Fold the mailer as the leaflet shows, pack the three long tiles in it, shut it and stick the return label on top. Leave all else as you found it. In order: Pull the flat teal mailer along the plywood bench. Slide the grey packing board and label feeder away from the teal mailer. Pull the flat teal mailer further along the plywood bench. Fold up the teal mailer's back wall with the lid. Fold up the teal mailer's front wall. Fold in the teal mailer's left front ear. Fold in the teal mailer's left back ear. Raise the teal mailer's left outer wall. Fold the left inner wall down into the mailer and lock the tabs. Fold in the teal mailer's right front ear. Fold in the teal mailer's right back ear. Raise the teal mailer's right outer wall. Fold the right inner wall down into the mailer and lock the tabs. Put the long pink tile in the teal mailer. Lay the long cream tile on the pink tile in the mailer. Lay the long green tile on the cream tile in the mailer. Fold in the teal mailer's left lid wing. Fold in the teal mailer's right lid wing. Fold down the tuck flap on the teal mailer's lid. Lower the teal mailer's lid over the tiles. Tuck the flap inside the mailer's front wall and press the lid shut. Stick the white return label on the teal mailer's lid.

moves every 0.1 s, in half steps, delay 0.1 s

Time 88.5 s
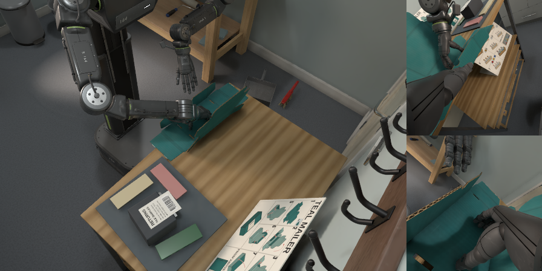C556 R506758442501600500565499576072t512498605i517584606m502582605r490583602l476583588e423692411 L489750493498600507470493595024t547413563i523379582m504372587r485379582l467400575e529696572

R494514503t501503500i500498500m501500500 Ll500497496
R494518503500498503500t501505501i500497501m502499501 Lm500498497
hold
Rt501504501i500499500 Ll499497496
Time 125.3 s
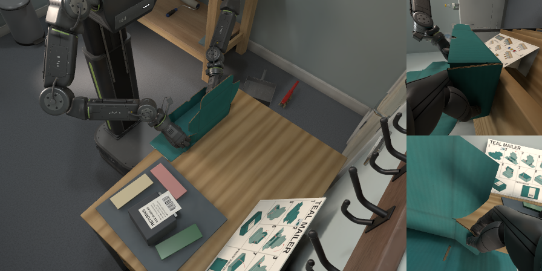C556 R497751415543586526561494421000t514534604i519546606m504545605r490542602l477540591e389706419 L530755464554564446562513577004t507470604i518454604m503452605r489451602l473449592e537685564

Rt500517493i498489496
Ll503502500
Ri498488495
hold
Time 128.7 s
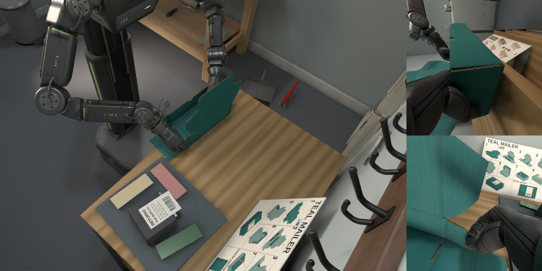C556 R490750409543586527561494421005t513531605i517549606m503548606r489545602l477543591e381700416 L530750464558565450565501576009t506473604i518452604m503450605r490449602l476447592e519707576

R397456541494494500500t500484500i500515500m500515500r500516500l499519501e408430491 L479436511524498498500t503508500i500489501m500491500r500491500l500492500
R405460559487486502500t500482500i500517500m500516500r500518500l500519501 L483458501525496515500t505512500i500484501m500487500r500490500l500489500
R422474564480476501500t500481500i500518500m500518500r500520500l501520500 L486474492525494529500t504516501i500481501m500484500r500489500l500484500
R440486559476470502500t500481500i500518500m500518500r501517501l500519497 L485482489526494537500t503517501i500481501m500482500r500484500l500484499
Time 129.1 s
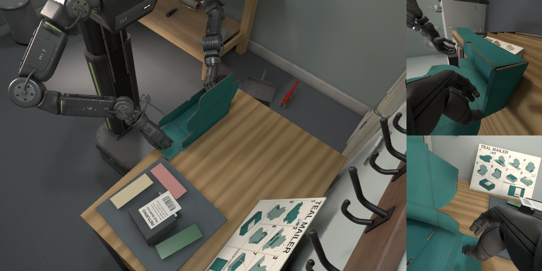C556 R475744414542588525564491423040t512513605i517567606m503565606r489564602l476565593e367689415 L527740466559570459564491576031t510482604i518439605m503439605r490439602l476437592e522705573

R451494553472466501500t500482499i500516499m500519499r501520500l501516495 L484484488526494540500t502518500i500482500m500482500r500481500l500484496
R457498550470464503500t500485498i500511499m500516499r500516500l500513494 L485486486526496540500t501514500i500487500m500486500r500483499l500489496
R459500547470462503500i500508498r500511499 L484488485526496540500
R461502548470462503500m500504500 L482488481526494540500i500498500
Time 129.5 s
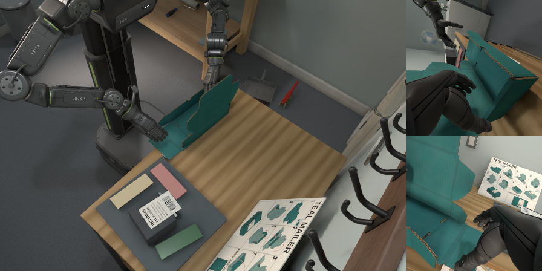C556 R467743422537591518576482438081t512492604i517586605m503588605r489588603l476585587e361684416 L525739464544585472563493577072t512503605i518418605m503419605r489418602l477419589e526703566

R461502545469464501500 L481490480526494540500r500499500
R462502547469464501500 L481492477526494540500
R461502545469464501500 L478498471524496541500
R462502547470462503500 L475506466524496541500
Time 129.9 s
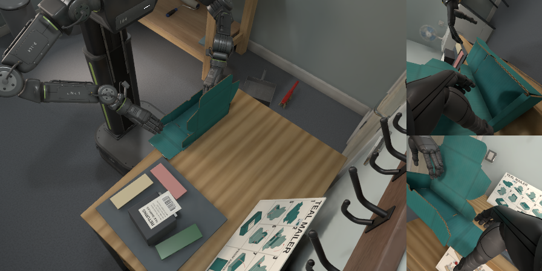C556 R461743428533594509587474457081t512490603i517589604m503590605r490590602l476587586e358680416 L521738461525596486562496579075t512505605i518417606m503417605r489416602l476416588e527702556

R461502545470464503500 L474522460523496540500
R462502544472466501500 L477544457521496536500
R472500534480474501500 L490576466517498526500
L503600479
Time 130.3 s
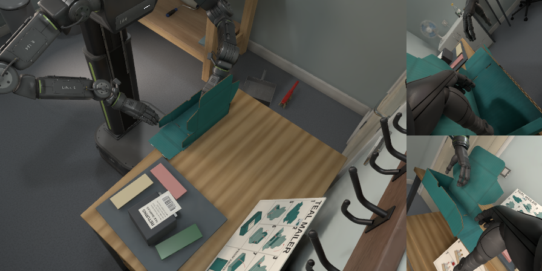C556 R455744435531595500593469479081t512490603i517589604m503590605r490590602l476587586e356676416 L517742455504600498561499579075t512505605i518417606m503417605r489416602l476416588e525703545

R493500510494492500500 L514598491
L515582498
L511560502
L506542503
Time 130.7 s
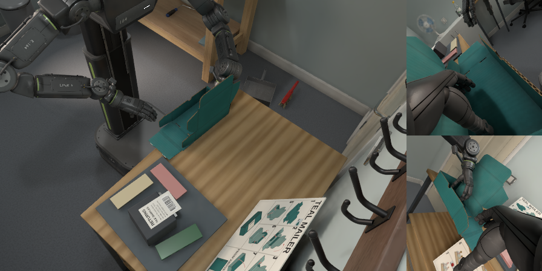C556 R454744436531595499594469485081t512490603i517589604m503590605r490590602l476587586e355676416 L518756453499600501561499579075t512505605i518417606m503417605r489416602l476416588e522707542

L503526503
R499500501
Lt501500500
hold
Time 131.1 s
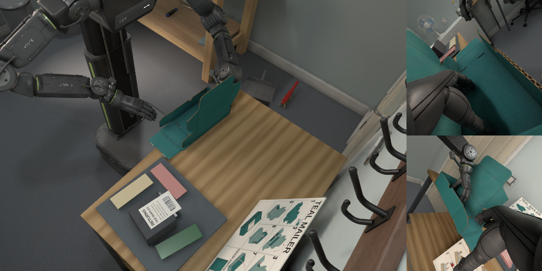C556 R453744436531595499594469485081t512490603i517589604m503590605r490590602l476587586e355676416 L519759453499600499561501579075t512505605i518417605m504417604r489416602l476416588e521707541

Lt501499500
Li499500500m499499502
hold
Lm499499503
R503500500 Lt501498500
R506500500
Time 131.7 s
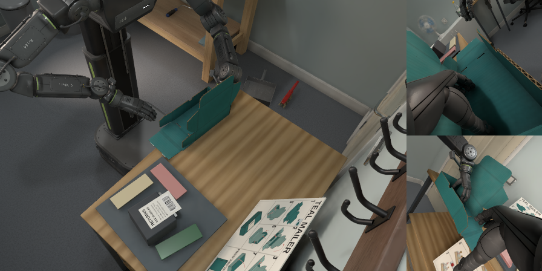C556 R453744436531595498594469485081t512490603i517589604m503590605r490590602l476587586e355676416 L519758453499600499561501579075t512505604i517417605m504417604r489416602l476416588e521707542

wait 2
Lt501498501m498499503
hold
Lt501497501
L502520504m498498502
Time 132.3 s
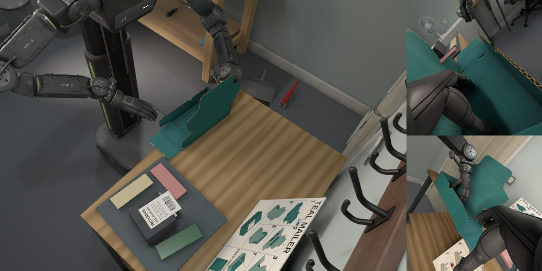C556 R454744436531595498594469485081t512490603i517589604m503590605r490590602l476587586e356676416 L519758453499600498561502579075t512505604i517417605m504417606r489416602l476416588e521707542

hold
R501500499 Li501500500
R500506508500502500500
R500522533494504497500
R500540559490506496500
R500554576486508495500
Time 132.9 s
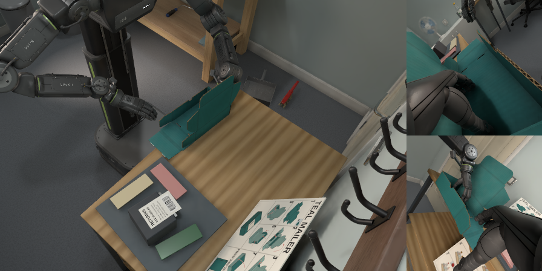C556 R454746440532595496593467484081t512490603i517589604m503590605r490590602l476587586e355681419 L519758453499600498561502579075t512504604i518417606m504417606r489416602l476416588e521707542

R504564572487508496500e496596570
R513574545490506496500
R526574513 Lm498498501
R540556477496498499500
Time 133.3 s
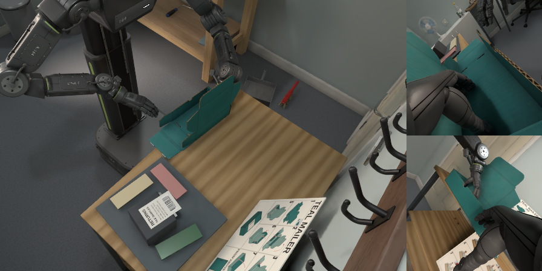C556 R455757448534593489592464483081t512490603i517589604m503590605r490590602l476587586e355695429 L519758453499600498561502579074t512504604i518417606m503417605r489416602l476416588e521707542

R550532451499494501500
R555512434499490501500
R558502428499488507500
R557496433499484513500 L501520501504498498500t502498501
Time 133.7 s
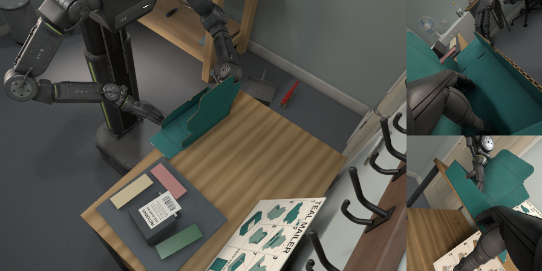C556 R463761440534594490593465487081t512490603i517589604m503590605r490589602l476587586e361698426 L519758453499600499561502579075t512504604i518417606m503417605r489416602l476416588e521707542

R556490440498480520500
R553486451500474527500
R554482465501472531500 Lt502498500
R551482477501470534500
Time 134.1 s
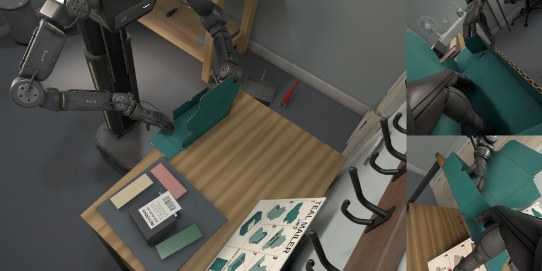C556 R471759432523597492597476499081t512490603i517587604m503589605r490590602l476587586e373693414 L519758453499600498561502579075t512505605i518417606m504417605r489416602l476416588e521707542

R551482489503468535500i500502500
R551484501501466534500 L502520504
R550486511503464532500i501503499 Lm497497502
R547488519503462530500
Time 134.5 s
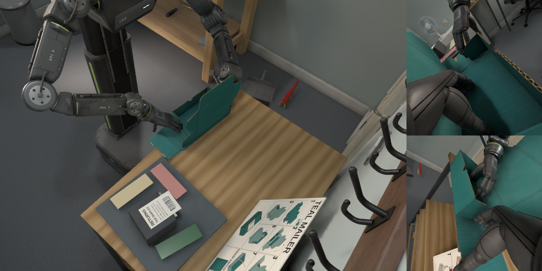C556 R478757432507600496599494516081t512489603i517588605m503589605r490590602l476587586e387687406 L519758453499600498561502579075t512505604i518417606m504417605r489416602l476416588e521707542

R542490531504460525500e591472475 Lt502497501
R534494542504458517500e580478484
R523496549505462513500i501505498
R510498548507470507500
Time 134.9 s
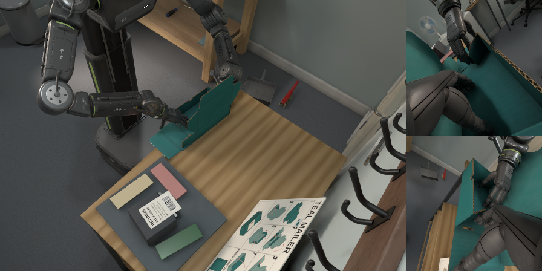C556 R483756437496600497593504537081t512489603i518586605m503589605r490590602l476587586e400683403 L519758453499600498561502579075t513505605i518417606m504417605r489416602l476416588e521707542

R500498541509480505500i501506498
hold
Ri500505498
hold
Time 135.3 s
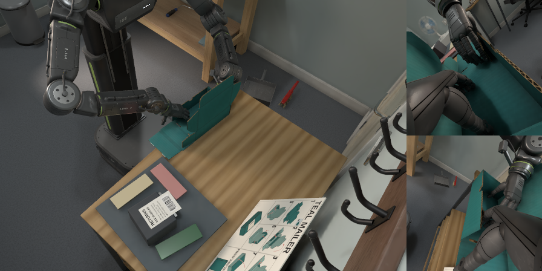C556 R483756442494600500589505545081t512489603i518592603m503589605r490590602l476587586e403683403 L519758453499600498561502579075t513504605i518417606m504417605r489416602l476416588e521707542

R500500492500504500500i500501499 Lm497497501
R501498466496516499500
R494496445493528493500i501500500 Lm496497501
R481500441492536488500i500501500
